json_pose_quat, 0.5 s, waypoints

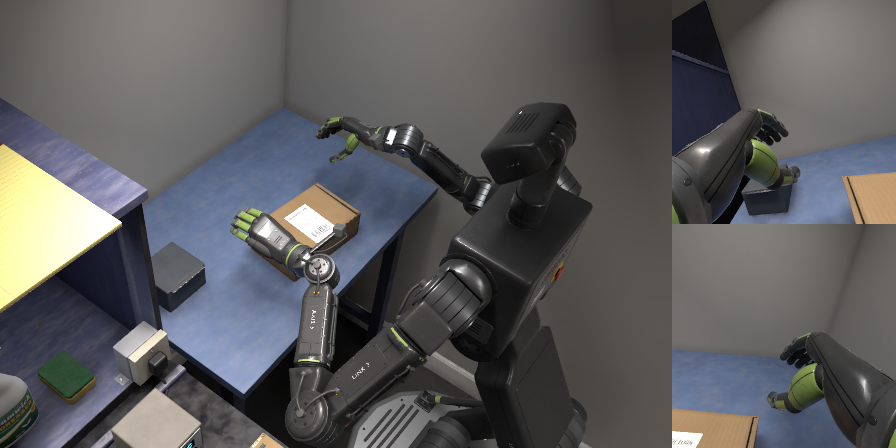R 589 -133 193, 53 39 -75, 85 -29 45, 54, tips 15 12 125, 21 81 126, 4 81 125, -13 82 121, -27 84 109. L 522 210 200, 76 -21 -61, -65 -26 -72, 50, tips 15 -14 124, 21 -79 125, 4 -79 125, -12 -80 122, -28 -82 110. Base. Camera -202 971 1294, 39 -58 -71, -78 -62 9
{"right": {"position": [0.589, -0.133, 0.193], "rotation": [0.020, 0.720, 0.597, 0.353], "gripper": 0.054, "thumb": [0.015, 0.012, 0.125], "index": [0.021, 0.081, 0.126], "middle": [0.004, 0.081, 0.125], "ring": [-0.013, 0.082, 0.121], "little": [-0.027, 0.084, 0.109]}, "left": {"position": [0.522, 0.210, 0.200], "rotation": [0.185, -0.686, 0.580, -0.398], "gripper": 0.050, "thumb": [0.015, -0.014, 0.124], "index": [0.021, -0.079, 0.125], "middle": [0.004, -0.079, 0.125], "ring": [-0.012, -0.080, 0.122], "little": [-0.028, -0.082, 0.110]}, "base": [0.000, 0.000, 0.000]}

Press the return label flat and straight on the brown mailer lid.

{"done": true}
